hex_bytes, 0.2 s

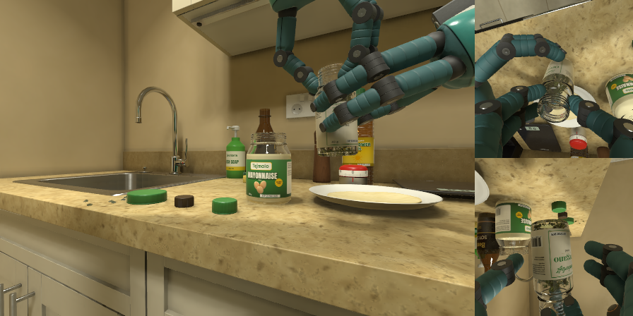R 118 -43 252, -72 40 57, -62 0 -79, 67, tips 0 -43 146, 12 41 147, -12 41 147. L 108 -92 256, 32 94 11, -70 16 70, 24, tips 0 23 145, 12 -16 146, -12 -20 146. Camera 86, 0 1 100, 100 0 0

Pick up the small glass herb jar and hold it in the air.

7FA7F580E8008008008BB80080D8008007F38008007F3800800800800800800800EE1800800800800800800800800800
